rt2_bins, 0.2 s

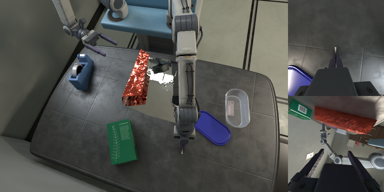R 578 -88 179, 25 96 -12, -95 22 -22, 80. L 904 360 14, 33 8 -94, 22 -97 0, 2. Camera 1007 332 830, -33 -24 -91, -31 94 -14

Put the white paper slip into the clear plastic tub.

0 128 128 128 128 128 128 0 126 128 143 128 128 128 251
